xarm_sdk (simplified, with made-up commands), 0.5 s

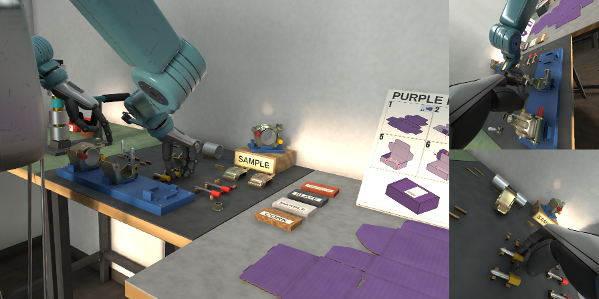R 529 -54 18, 4 0 -100, 97 -25 4, 18, tips 14 31 125, 22 63 126, 3 64 126. L 362 108 111, 1 0 -100, -72 69 0, 0, tips 33 -79 94, 29 -110 121, 5 -40 64. Base. Camera -181 -681 335, 80 55 -25, 57 -82 6
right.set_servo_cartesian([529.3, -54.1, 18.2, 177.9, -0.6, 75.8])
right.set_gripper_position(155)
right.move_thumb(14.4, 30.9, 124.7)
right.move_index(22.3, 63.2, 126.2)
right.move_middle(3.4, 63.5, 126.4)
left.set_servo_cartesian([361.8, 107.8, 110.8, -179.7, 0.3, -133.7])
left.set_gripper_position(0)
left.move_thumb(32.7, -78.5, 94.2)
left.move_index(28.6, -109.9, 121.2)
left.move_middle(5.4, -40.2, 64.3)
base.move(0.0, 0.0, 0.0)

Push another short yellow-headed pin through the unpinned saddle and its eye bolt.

right.set_servo_cartesian([529.4, -54.1, 18.2, 177.9, -0.6, 75.8])
right.set_gripper_position(0)
right.move_thumb(15.3, 44.7, 122.3)
right.move_index(21.6, 54.9, 124.6)
right.move_middle(4.5, 55.6, 125.5)
left.set_servo_cartesian([361.9, 107.8, 110.8, -179.7, 0.3, -133.7])
left.move_thumb(32.7, -78.4, 94.2)
left.move_index(28.9, -110.5, 121.0)
left.move_middle(5.6, -40.1, 64.4)
